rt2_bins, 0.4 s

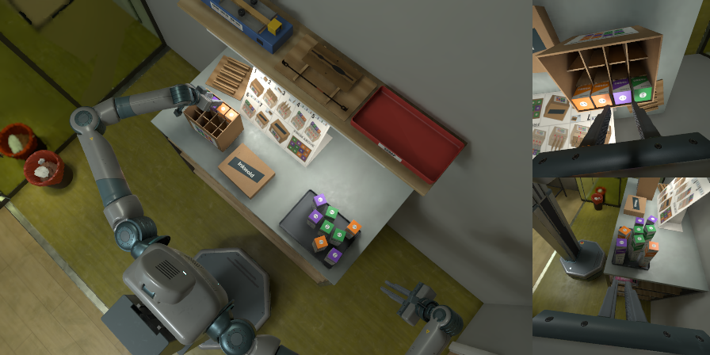R 524 -507 263, -2 57 -82, 100 4 0, 16. L 659 497 201, 50 2 -86, -4 100 0, 48. Base. Camera 275 -261 1723, 17 22 -96, 68 -74 -5

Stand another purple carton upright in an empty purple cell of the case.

0 128 128 128 128 128 128 223 125 59 140 128 128 113 160 128 128 128
